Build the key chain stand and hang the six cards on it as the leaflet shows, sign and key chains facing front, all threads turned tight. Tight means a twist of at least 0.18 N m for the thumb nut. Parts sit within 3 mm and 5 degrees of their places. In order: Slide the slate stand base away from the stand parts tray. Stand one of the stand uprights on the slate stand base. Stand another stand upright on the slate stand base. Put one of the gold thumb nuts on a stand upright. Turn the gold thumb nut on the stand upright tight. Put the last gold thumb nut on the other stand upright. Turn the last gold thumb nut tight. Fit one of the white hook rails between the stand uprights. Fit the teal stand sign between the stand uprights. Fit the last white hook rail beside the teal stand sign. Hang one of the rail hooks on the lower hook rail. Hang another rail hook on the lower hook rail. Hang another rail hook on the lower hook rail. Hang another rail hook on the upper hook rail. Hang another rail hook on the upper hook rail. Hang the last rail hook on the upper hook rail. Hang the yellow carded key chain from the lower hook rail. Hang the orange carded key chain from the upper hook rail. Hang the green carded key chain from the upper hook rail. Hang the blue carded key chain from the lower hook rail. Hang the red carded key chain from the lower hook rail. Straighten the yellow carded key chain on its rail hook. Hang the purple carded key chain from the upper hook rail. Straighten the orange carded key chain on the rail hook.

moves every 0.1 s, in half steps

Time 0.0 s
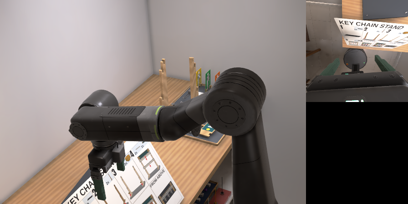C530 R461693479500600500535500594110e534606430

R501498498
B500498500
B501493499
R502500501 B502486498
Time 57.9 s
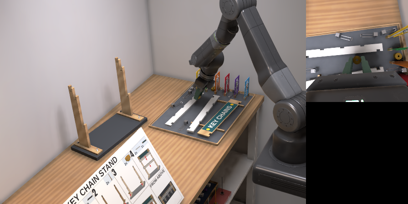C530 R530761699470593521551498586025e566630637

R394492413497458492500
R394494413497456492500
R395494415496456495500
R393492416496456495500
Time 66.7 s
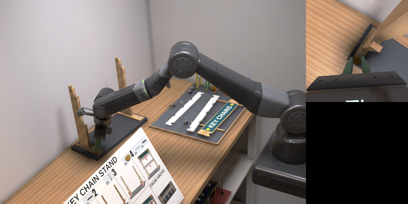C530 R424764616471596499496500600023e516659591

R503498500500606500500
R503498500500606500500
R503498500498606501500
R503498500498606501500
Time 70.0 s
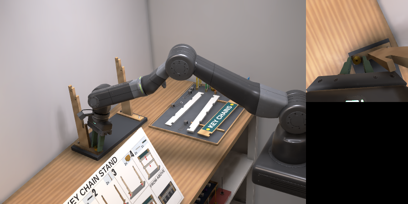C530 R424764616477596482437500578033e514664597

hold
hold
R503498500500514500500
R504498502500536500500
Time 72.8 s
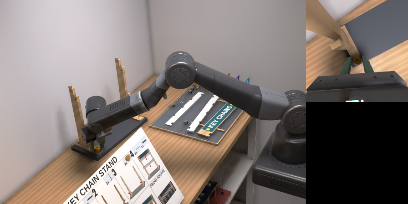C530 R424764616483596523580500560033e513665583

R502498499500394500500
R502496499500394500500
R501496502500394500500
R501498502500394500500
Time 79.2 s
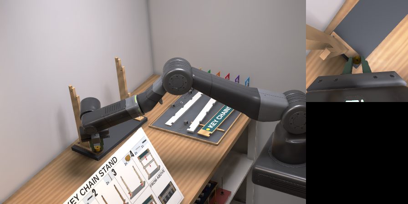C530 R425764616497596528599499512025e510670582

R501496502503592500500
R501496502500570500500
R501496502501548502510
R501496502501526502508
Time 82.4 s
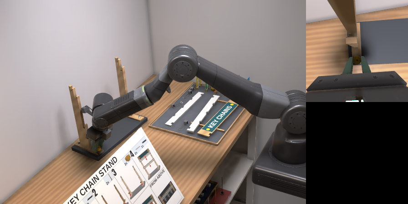C530 R425764616476596516555500583023e515660586

R503498500499604498500
R503498500499604498500
R501498502500606500500
R501498502502600499500
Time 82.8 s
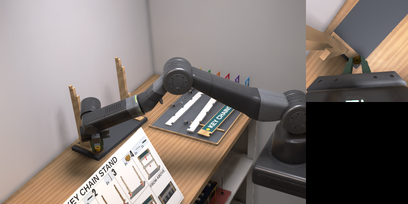C530 R425764616497596528599500511023e510669582

R501498502502590499500
R500498500501570502500
R500498500501548502510
R500498500501526502500
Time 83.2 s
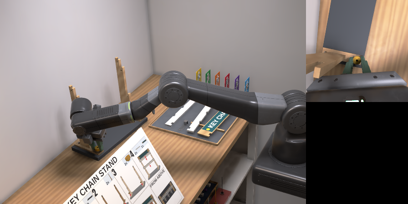C530 R425764616510596527595499468023e506682583

R500498500501508502500
R500498500501486502500
R498498501501464502500
R498498501501438502500
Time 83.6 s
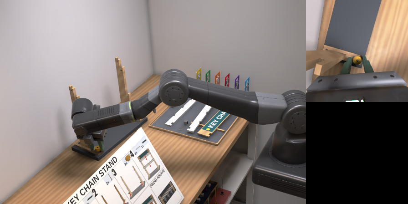C530 R425765617506596528598499481033e507680582

R500496500500416500500
R502494499498404501500
R503496500498398501500
R503498500498396501500
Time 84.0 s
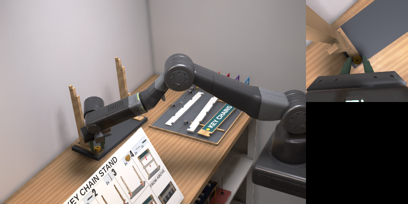C530 R425764616486596525587500550033e512666583

R502498499501394502500
R502498499501394502500
R503498500500394500500
R503498500500394500500
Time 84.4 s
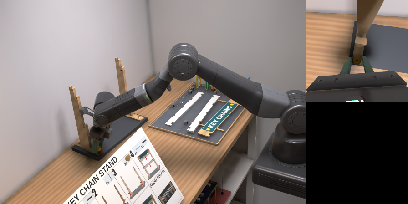C530 R425765616472596508527500596033e516659588

R503496500500394500500
R502496499500394500500
R503498500500398500500
R503498500498416501500
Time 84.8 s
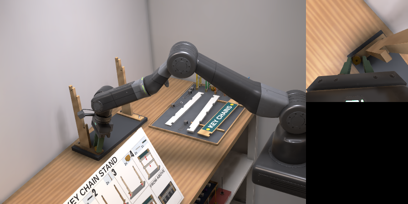C530 R424764616474596487455500589033e516661594

R503498500498438501500
R503498500500466500500
hold
hold
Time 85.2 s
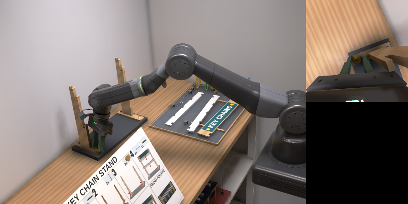C530 R425764616478596481437500578033e515664597

R503498500500500500500
R503498500500500500467
R504498499500498500500
R505498496500500500500
R503498500500520500500
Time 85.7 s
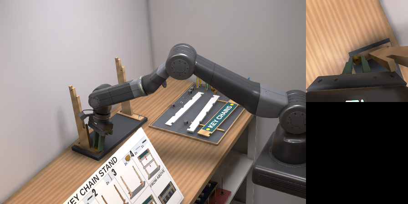C530 R425764616478596481437501577024e515664597

R503498500500544500500
R503498500500572500500
R503498500500594500500
R503498500500604500500
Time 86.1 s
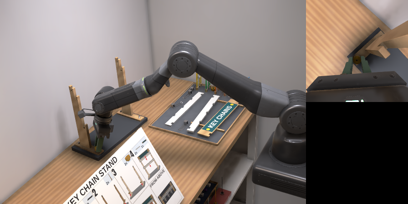C530 R425764616473596491471500596024e516659593

R503498500500604500500
R503498500500604500500
R503498500500606500500
R504498499500606500500
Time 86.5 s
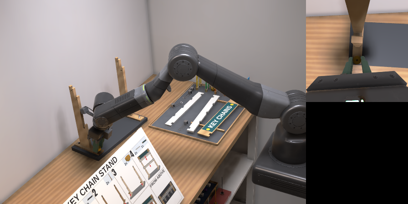C530 R425764616476596516554499584024e515660586

R504498499500606500500
R503498500500606500500
R503498500500606500500
R503498500501602502500
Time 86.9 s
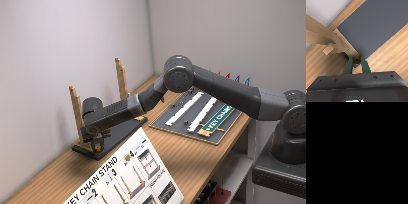C530 R425764616495596528597499523023e511669582

R503498500501594502500
R501498502501572502500
R501498502501548502510
R501498502501526502500
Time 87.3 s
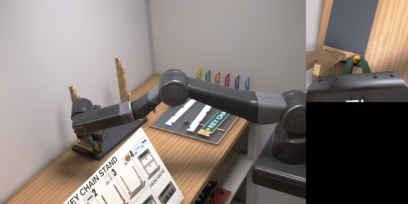C530 R425764616509596527596499473023e506681582

hold
R501498502500486500500
R501498502500464500500
R503498500501438502500
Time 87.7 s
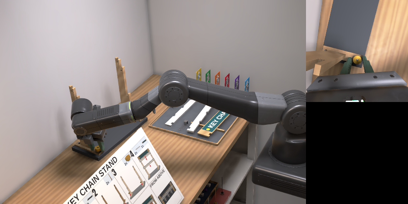C530 R425765616508596528597499477033e507679582

R503498500500418503500
R503496500498404501500
R501496502500398500500
R500498500500396500500
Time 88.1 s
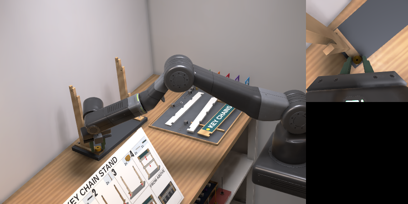C530 R425765616488596526591500542033e512666583

R502498499500396500500
R503498500498396501500
R503496500498394501500
R503498500500394500500
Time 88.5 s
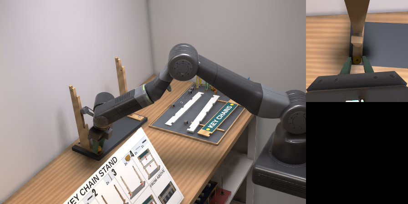C530 R425765616473596510536500593033e516659588

R503498500500394500500
R502498499500394500500
R503498500500398500500
R503498500498416501500
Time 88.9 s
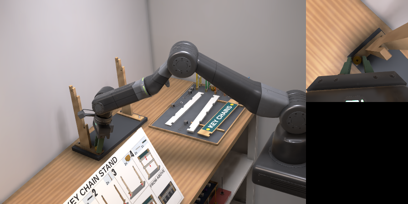C530 R425765616474596489461500592033e516661594

R503496500498438501467
R503498500500466500500
R503498500500490500500
R503498500500518500500
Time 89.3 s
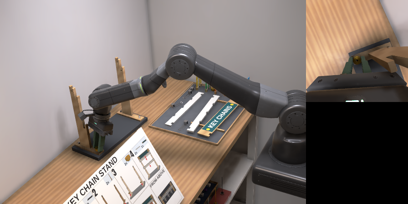C530 R425765616478596481437501577025e515664597

R503498500500544500500
R503498500500572500500
R503498500500594500500
R503498500502604499500
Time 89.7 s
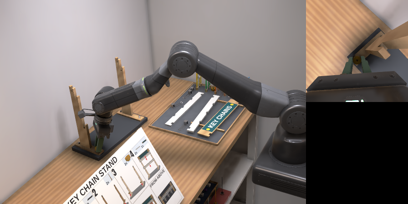C530 R425765616473596491470501595025e516659593

R503498500500606500500
R503498500500606500500
R503498500500606500500
R504498499500606500500
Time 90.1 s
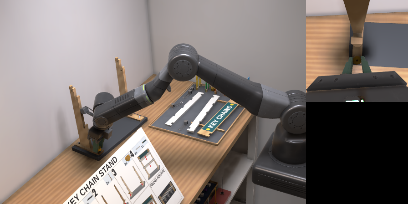C530 R425765616476596515554500584025e515660586

R504498499500606500500
R504498499500606500500
R503498500500606500500
R502498499501602502500
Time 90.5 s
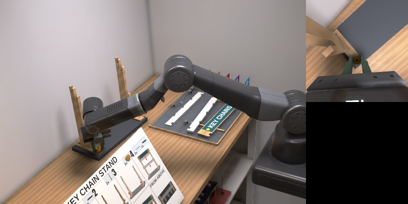C530 R425765616494596528597499523025e511669582

R502498499501594502500
R502498499501572502500
R500498500501550502510
R500498500501528502509
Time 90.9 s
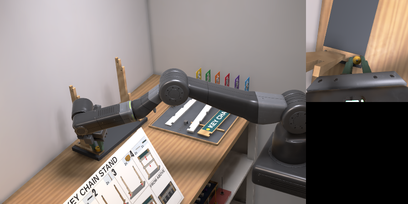C530 R426765616509596528596499473024e507681582

R499498498501508502500
R500498500500486500500
R503498500500464500500
R503496500498438501500
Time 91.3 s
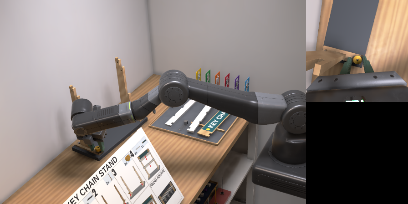C530 R425765616508596528597499477033e507679582

R502498499498418501500
R501496502501404502500
R501498502501398502500
R503496500498396501500
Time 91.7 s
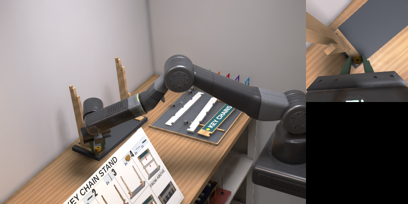C530 R425765616491596528594499534033e512666583

R503498500498396501500
R503498500500396500500
R502498499500396500500
R502496499500394500500
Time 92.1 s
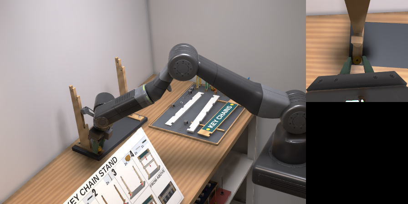C530 R425765616475596513545500590033e516659587

R503496500500394500500
R503498500500394500500
R503500500500398500500
R502498499498416501500
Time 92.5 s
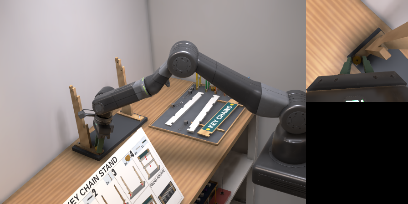C530 R425765616474596489461500592033e516660594

R503496500498438501500
R504498499500466500500
R503498500
hold
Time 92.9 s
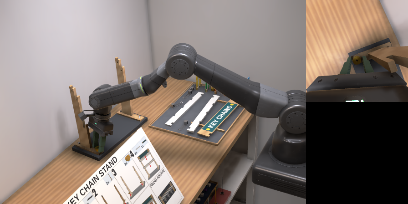C530 R425765616478596481437501577033e515663597

hold
R503498500500498500467
R504498499500500500500
R503498500500520500500
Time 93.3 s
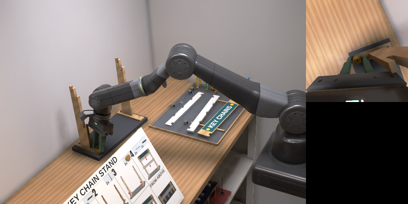C530 R425765615478596481438501578033e515663597

R503498500500544500500
R503496500500572500500
R503496500500592500500
R503496500500602500500
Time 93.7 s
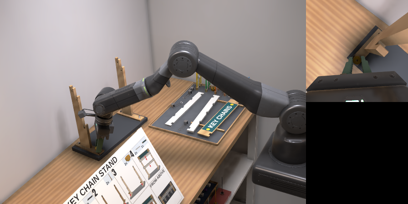C530 R425765616472596493479501598025e516659593

R503496500500606500500
R503496500500606500500
R504496499500604500500
R504496499500604500500
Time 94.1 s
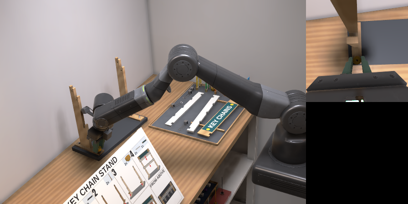C530 R425765616476596515553500585025e515659586

R504496499500606500500
R504496499500606500500
R503496500500606500500
R502496499500602500500
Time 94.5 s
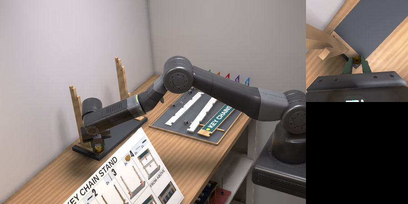C530 R426765616496596528599499514025e511668582

R502496499500594500500
R502496499501572502500
R500496500501550502510
R499496498500528500508
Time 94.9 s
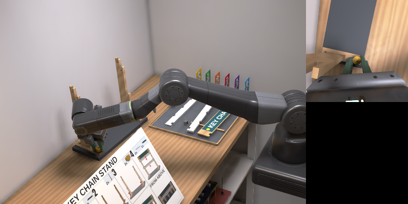C530 R426765616510596527595499467025e507680582

R499496498500508500500
R499496498501484502500
R503498500501464502500
R503498500500438500500
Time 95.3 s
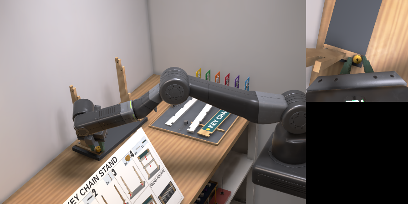C530 R426765616505596529599500483033e507678582

R501498502500416500500
R501498502498404501500
R503496500498398501500
R503496500500396500500
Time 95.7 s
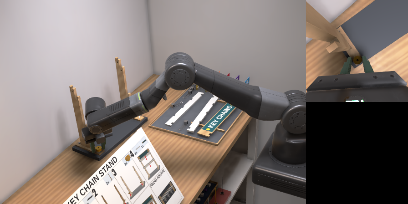C530 R425765616485596524585500552033e512665583

R502496499500396500500
R500498500500396500500
R501498502498396501500
R503498500498394501500
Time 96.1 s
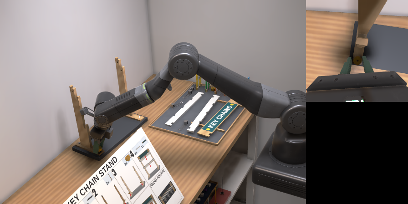C530 R425765616472596507526501597033e516659587

R503498500500394500500
R502498499500394500500
R504498499500398500500
R503498500498416501500
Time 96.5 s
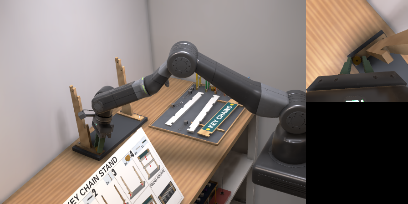C530 R425765616475596486454501589033e516660595

R503496500498438501467
R503498500500466500500
hold
R504498499500512500500
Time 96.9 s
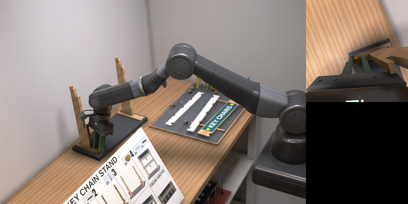C530 R425765615478596481437501577024e515663597

R503498500501532502500
R501498502501554502500
R501498502500568500500
R501498502500574500500
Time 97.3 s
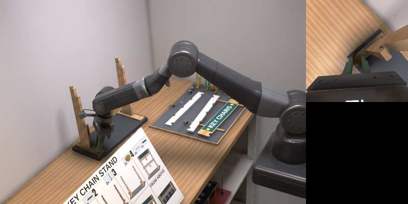C530 R425765615472596492473500596024e516660594

R503498500500576500500
R503498500500576500500
R503498500499576498500
R503498500499576498500
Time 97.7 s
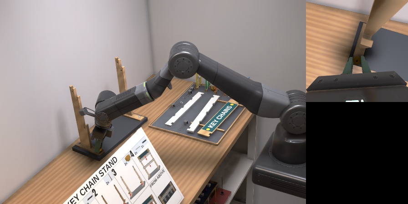C530 R425765616473596508528500596023e516658589

R503498500500576500500
R502498499500576500500
R502498499500574500500
R503498498500574500500
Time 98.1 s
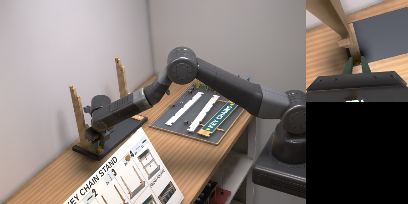C530 R425765616481596522574499567023e514661585

R503498498500574500500
R502498499498560501500
R500498497498544501500
R500498497500524500500
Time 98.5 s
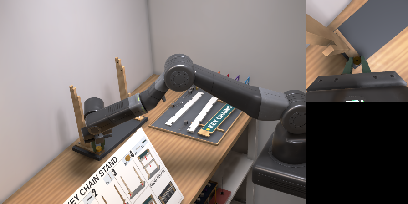C530 R426765616491596528595499533023e512666583

hold
hold
R500498497498518501500
R500498497498536501500
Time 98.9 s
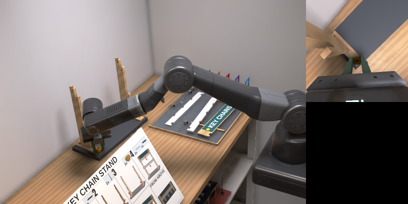C530 R426765616494596529597499523023e511668582

R499498496498544501500
R499498496498542501500
R499498496498528501500
hold
